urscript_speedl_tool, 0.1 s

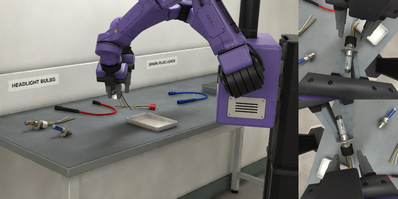R -91 401 1700, -3 97 -24, -99 1 14, 48. L -101 400 1631, 7 85 53, 99 0 -13, 19. Base. Camera 557, 1 25 97, 100 -4 0

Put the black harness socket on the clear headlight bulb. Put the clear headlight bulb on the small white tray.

speedl(in_tool([-0.151, 0.009, -0.125, 0.00, 0.00, 0.00]), a=5) # right
rq_move(124) # right
speedl(in_tool([0.078, 0.084, 0.100, 0.04, 0.11, -0.18]), a=5) # left
rq_move(255) # left
set_base([0.000, 0.000, 0.00])
